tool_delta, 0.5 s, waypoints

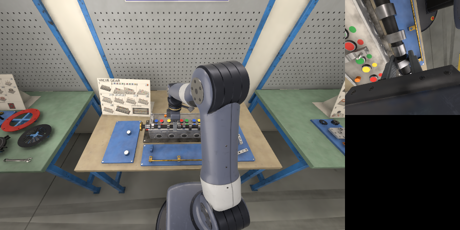R 15 575 423, 0 97 -25, 2 -25 -97, 30. Base. Head 0 48. Camera 778, 0 74 67, 100 0 0

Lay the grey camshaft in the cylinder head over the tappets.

R499368455500500500470 E500500
